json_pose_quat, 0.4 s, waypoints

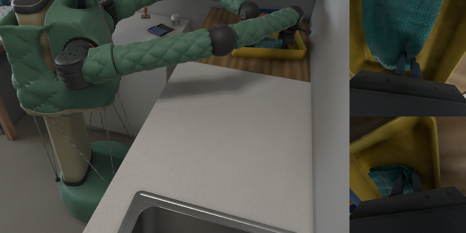R 988 227 22, 6 22 -97, -11 -97 -23, 21. L 788 251 23, 5 23 -97, -11 -97 -23, 15. Base. Camera 464 -1232 840, -1 75 -66, 100 3 2
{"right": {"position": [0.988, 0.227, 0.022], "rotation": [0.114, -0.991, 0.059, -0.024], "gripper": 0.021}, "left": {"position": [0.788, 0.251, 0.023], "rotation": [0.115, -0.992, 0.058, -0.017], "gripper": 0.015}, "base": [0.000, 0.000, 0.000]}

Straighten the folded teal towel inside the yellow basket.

{"right": {"position": [0.988, 0.233, 0.021], "rotation": [0.090, -0.994, 0.058, -0.025], "gripper": 0.007}, "left": {"position": [0.789, 0.258, 0.021], "rotation": [0.090, -0.994, 0.058, -0.015], "gripper": 0.006}, "base": [0.000, 0.000, -0.001]}
